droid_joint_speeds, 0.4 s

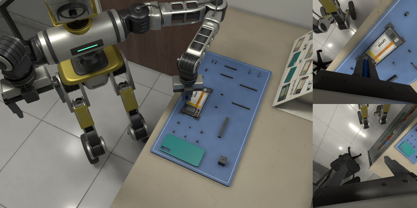R joints 155 36 -120 94 -41 101 -131, 359 -183 382, 0 0 -100, 0 100 0, 110. L joints 81 79 -84 130 -93 89 -150, 320 300 71, 0 0 -100, 36 93 0, 12. Torso joints 343. Base. Camera 910 -45 1059, -52 19 -83, 40 92 -4

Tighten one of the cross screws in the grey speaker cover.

[0.00, 0.00, 0.00, 0.00, 0.00, 0.00, 0.00, 0.00, -0.07, 0.11, 0.07, 0.04, 0.01, 0.00, 1.38, 0.92, 0.000, 0.000, 0.000, 0.000]
